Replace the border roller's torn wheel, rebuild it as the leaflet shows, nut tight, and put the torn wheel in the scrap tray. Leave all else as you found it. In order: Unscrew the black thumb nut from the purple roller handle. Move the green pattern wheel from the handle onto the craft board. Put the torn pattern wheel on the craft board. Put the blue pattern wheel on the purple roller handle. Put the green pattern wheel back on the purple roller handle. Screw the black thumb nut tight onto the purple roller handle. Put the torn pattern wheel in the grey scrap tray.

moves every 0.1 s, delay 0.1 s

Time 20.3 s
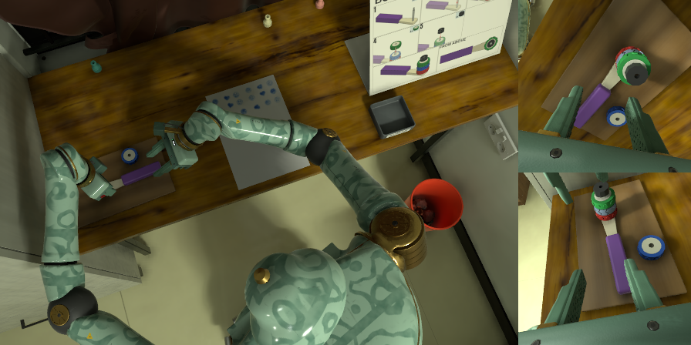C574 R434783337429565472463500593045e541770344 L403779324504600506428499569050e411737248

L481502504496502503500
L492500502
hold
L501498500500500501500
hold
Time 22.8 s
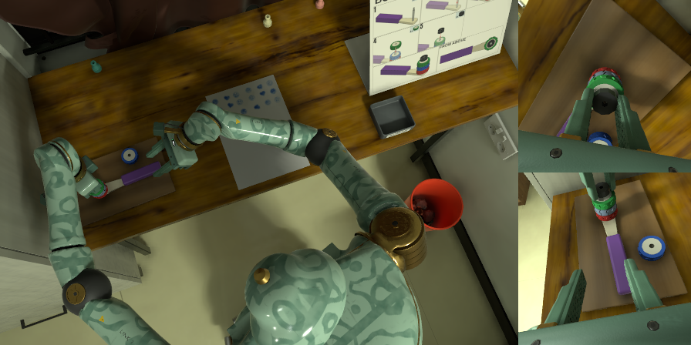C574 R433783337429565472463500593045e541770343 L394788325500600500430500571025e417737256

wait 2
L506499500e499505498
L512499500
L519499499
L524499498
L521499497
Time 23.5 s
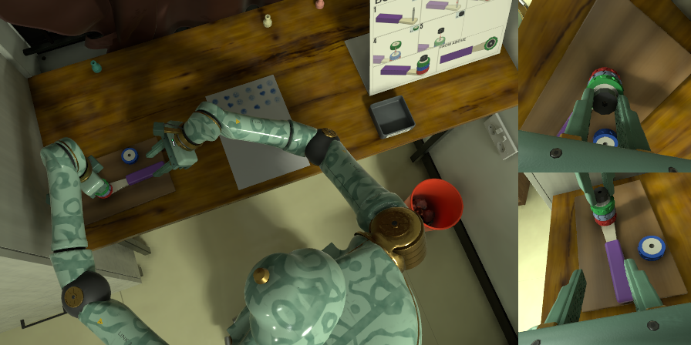C574 R433783337429565472463500593045e541770344 L399788325500600500430500571025e415739254

L514499497
L507499498
hold
hold
R500506499500500500460
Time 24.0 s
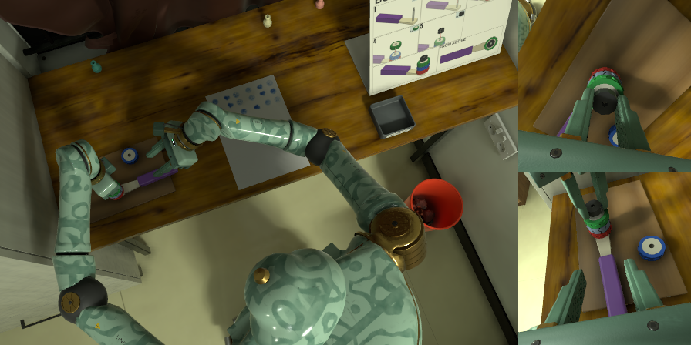C574 R433783337429565472463500593045e541770344 L405788324500600500430500571025e414740252

R500513499500500500460
R499522498500500500472
R498528498
R498528498
R499522499500500500500
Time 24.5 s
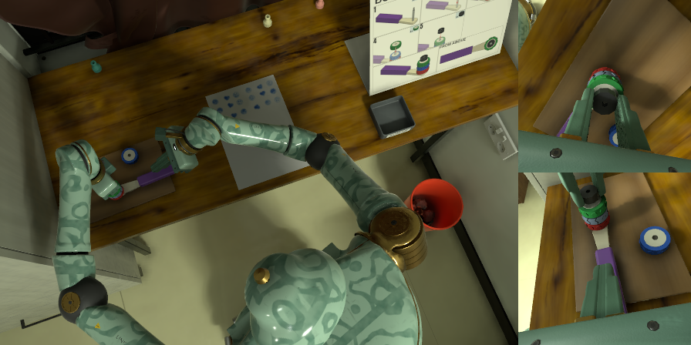C574 R433792337429565472463500593000e542774341 L405788324500600500430500571025e414740252

R501515500
R501509500
R501506500
hold
hold
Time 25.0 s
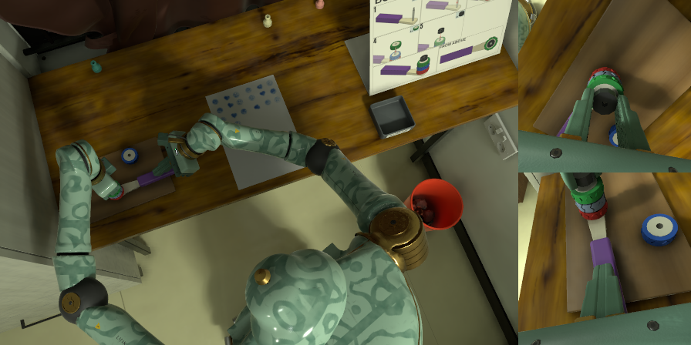C574 R432798336429564472463500593000e542776339 L405788324500600500430500571025e414740252

L500499500500477500500
R501506500500500498500 L500499500500454500500
L500499500500446501500e500498500
L500499500500446501500
L500499500500445501500e499498500
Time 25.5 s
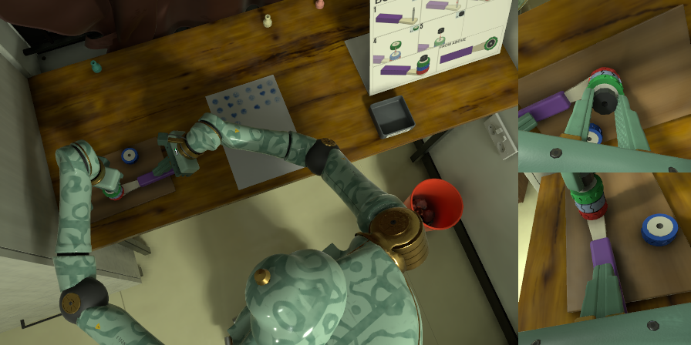C574 R432798336429564472463500593000e542776339 L405788324500600500401500515025e414740252

L500499500499445500500
L500499500499446500500e500499501
L500499500499445501500
L500499500499446501500e501499501
L500499500499445500500
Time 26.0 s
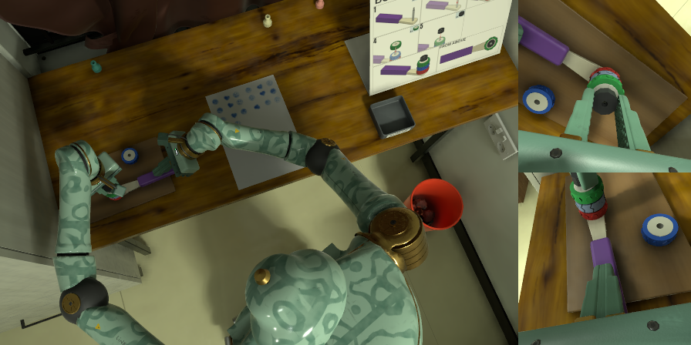C574 R432798336429564471463500593000e542776339 L405788324500600500436500423025e414741252

L500499500499445500500e500498500
L500499500499446501500
L500499500499446501500e500498500
L500499500499446500500
L500499500499445500500e501498500
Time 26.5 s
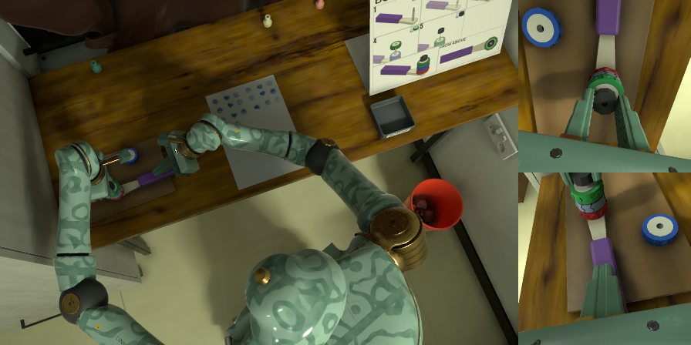C574 R432798336429564471463500593000e542776340 L405788324500600500523500403025e414741252

L500499500499445500500e500496500
L500499500500446500500
L500499499500445500500e499499499
L500499499500445499500
L500499500499446499500
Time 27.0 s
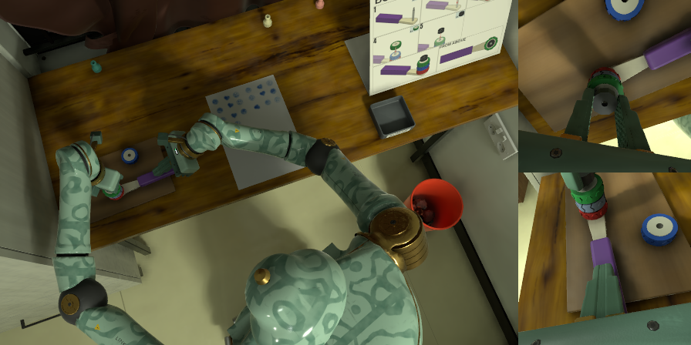C574 R432798336429564472463500593000e542776339 L405788324499600501598501481025e414740252

L500499500499446499500
L501499500500449500500
L501499499500468500500
L500499500500488499500
L500499500
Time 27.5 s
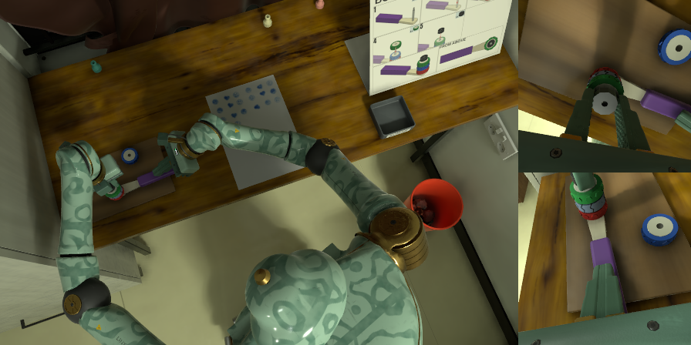C574 R432798336429564471463500593000e542776339 L405788323499600500582500557025e415743252

hold
L500499500500501499513
hold
hold
hold
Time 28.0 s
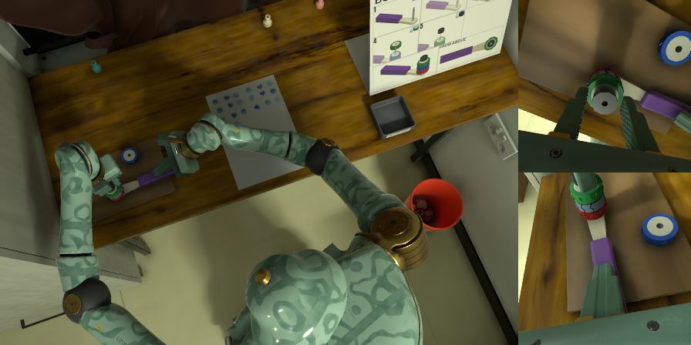C574 R432798336429564472463500593000e542776339 L405787323500600500583500556038e415743252

L500501500500503500500
L500500500500523500500
L500500500500544499500
L500500500500553499500
L500500500500555500500
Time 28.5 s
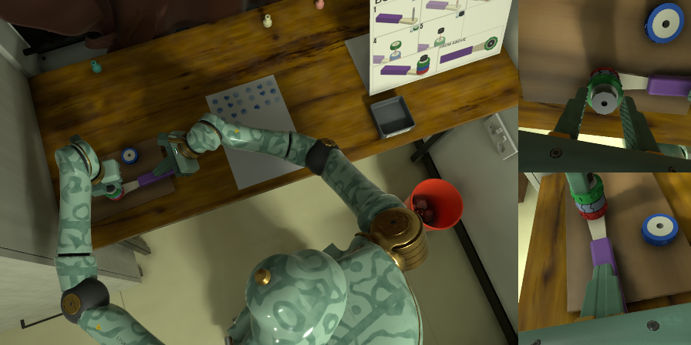C574 R432798336429564471463500593000e542776339 L405787323500600500599500515038e414741252

L499499500501555500500
L499500500501555499500
L500500500500555499500
L500500501500556500500
L500499501500555500500
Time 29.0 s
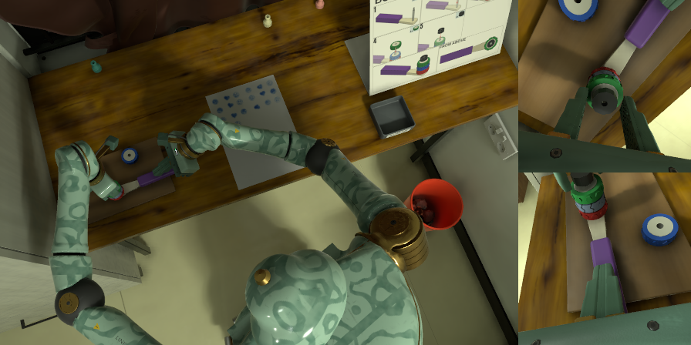C574 R432798336429564471463500593000e542776339 L405788323501600500563500422038e413737252

L500500500500555500500
L499500500501555500500
L499500500501556499500
L500499500500555499500
L500499501500556500500
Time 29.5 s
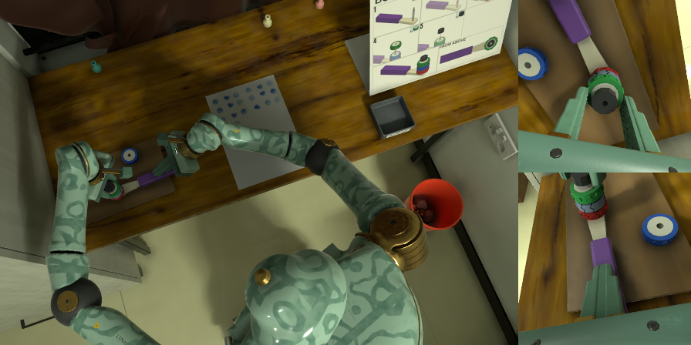C574 R432798336429564471463500593000e542776339 L405787323500600500464500407038e413733252

L500500500500555500500
L500500500501555500500
L500500500501555499500e499499499
L499500500500556500500
L500500501500556500500
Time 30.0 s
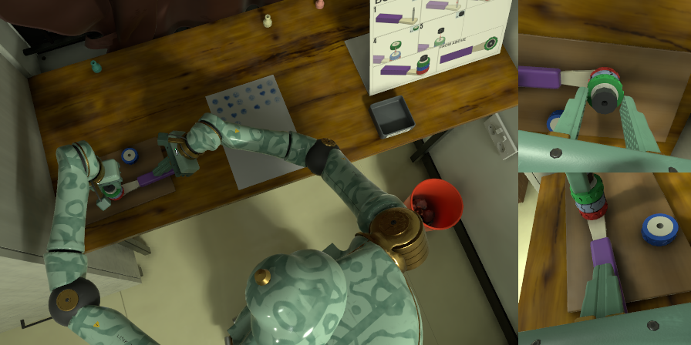C574 R432798336429564471463500593000e542776339 L405787323500600500401500484038e413730252

L500500501500556500500
L500500500500555499500
L500500500500554499500
L499499500500555500500
L499500500500555500500
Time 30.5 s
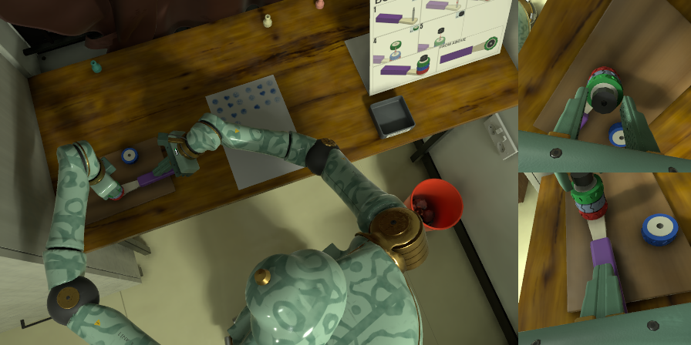C574 R432798336429564471463500593000e542776339 L405788323500600500437500578038e414728252

L500500500500555499500
L500500500500552499500
L501499501500535500500
L502500501500516500500
L502500501500505500500
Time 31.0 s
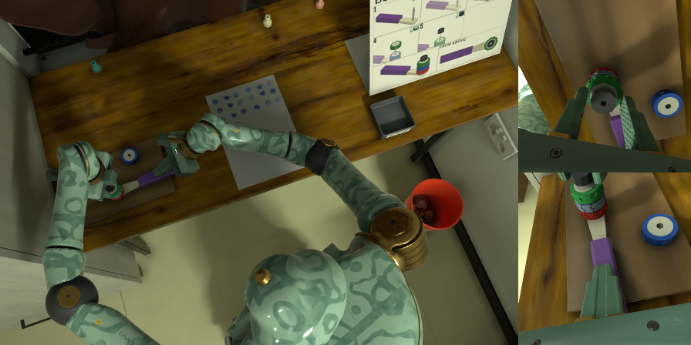C574 R432798336429564471463500593000e542776339 L406787324500600500516500599038e414725252

L501500501500501500500
hold
L500500500500500500476
hold
hold
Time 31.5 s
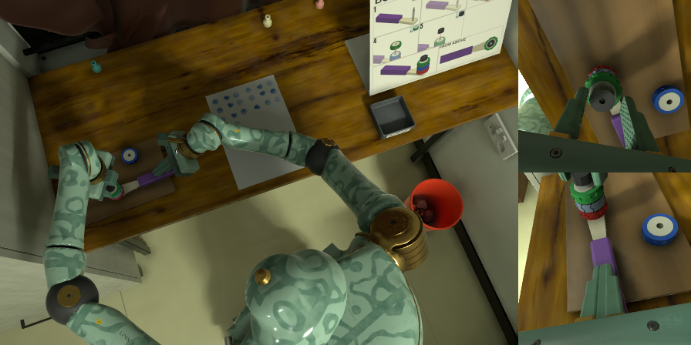C574 R432798336429564471463500593000e542776339 L406787324499600500519500598026e414725253

hold
L500500500500496500500
L500500500500478500500
L500500500500459500500
L500500500500450500500
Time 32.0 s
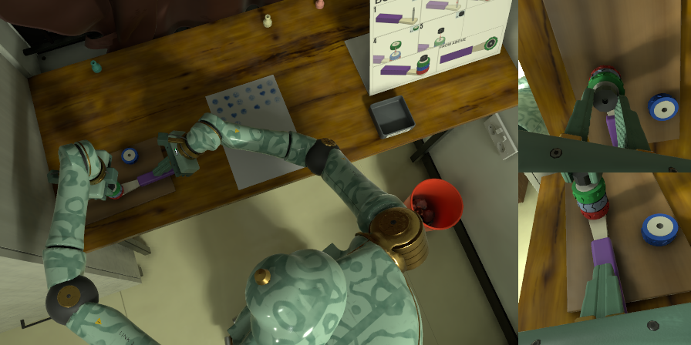C574 R432798336429564471463500593000e542776339 L406787324499600500505500600025e414725253

L500500500500448500500
L500500499500448500500
L500500499500447500500e498509499
L500500499500448500500
L500500500500448500500
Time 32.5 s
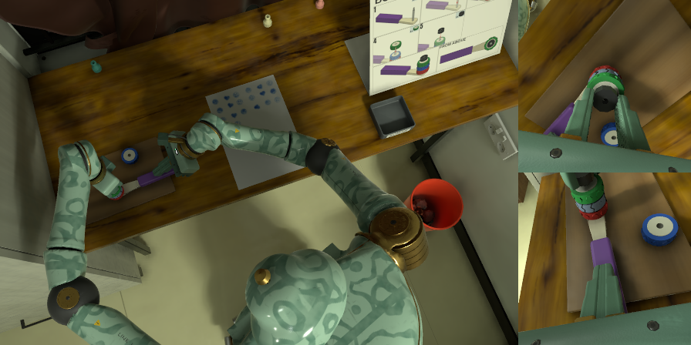C574 R432798336429564471463500593000e542776339 L406787324499600500415499552025e414728252

L501500500499449500500
L501500500499448500500
L501500500500448500500
L501500500500448500500
L502500500500449500500
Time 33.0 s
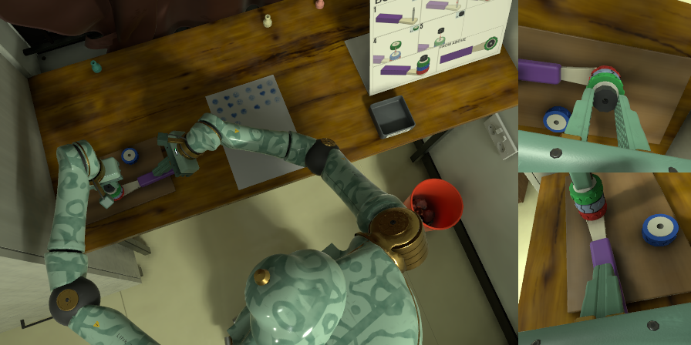C574 R432798336429564471463500593000e542776339 L405787324500600500409500458025e413731252

L502500501499449500500
L503500501499448500500
L503500501500448500500
L503501501500448500500
L503501502500449500500
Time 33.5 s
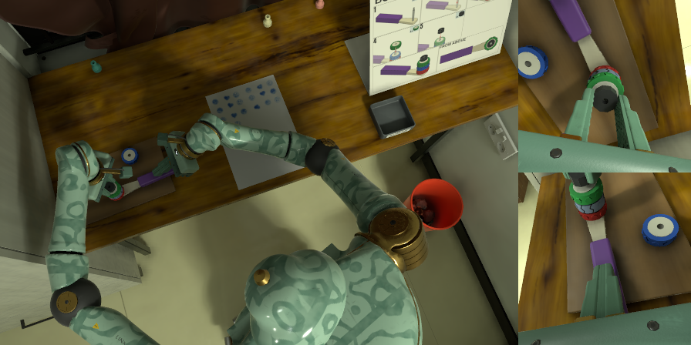C574 R432798336429564471463500593000e542776339 L405787323500600500484500401025e413733252

L503500502500448500500
L504501502500449499500
L504501502499448499500
L504500502499448500500
L503501502500448500500e502511501
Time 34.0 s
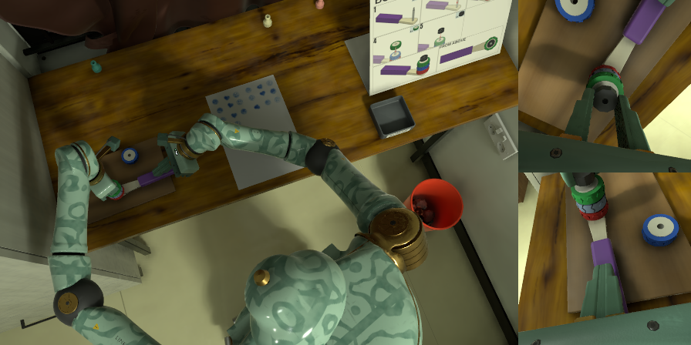C574 R432798336429564472463500593000e542776339 L405787323500600500574500433025e413736252

L503501502500449499500
L503500502500449499500
L503501502500448500500
L502501501500448500500
L502501501500452499500
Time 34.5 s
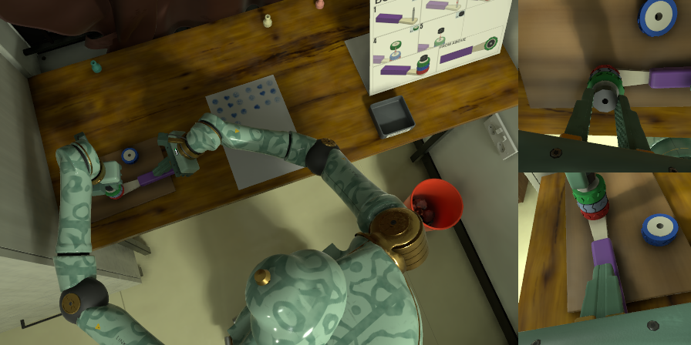C574 R432798336429564472463500593000e542776339 L405787323499600500599501514025e414740252

L502501501500470499500
hold
L501501501
L501501501500500499500
hold
hold
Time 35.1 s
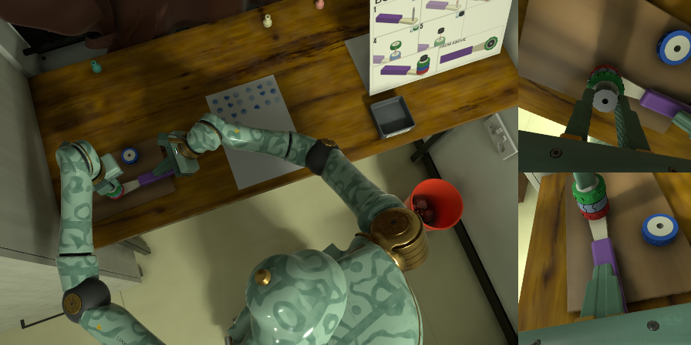C574 R432798336429564472463500593000e542776339 L406787324500600500582500557025e415742253

L501501501500501500513
hold
L500500501500500499500
hold
L500500500500504500500
L500500500500524500500
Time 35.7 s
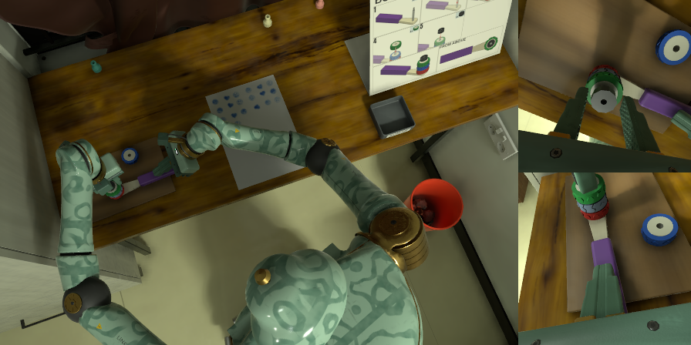C574 R432798336429564471463500593000e542776339 L406787324500600500582500557038e415742253

L500500500500544499500
L499500500500553499500
L499500500501555500500
L500500500501555500500
L500500500500555500500
